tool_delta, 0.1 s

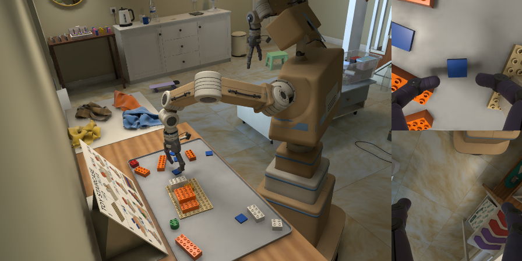R 278 542 1653, 0 100 0, -57 0 -82, 126, tips 0 -74 146, 0 74 147. L -150 780 1065, 0 100 0, 57 0 -82, 46, tips 0 33 132, 0 -30 131. Base. Camera 814, -4 50 87, 100 8 0

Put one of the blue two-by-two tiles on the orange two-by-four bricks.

R500500500500500500500i500500500 L500500500500500500490t500497499i500504498 B500500500
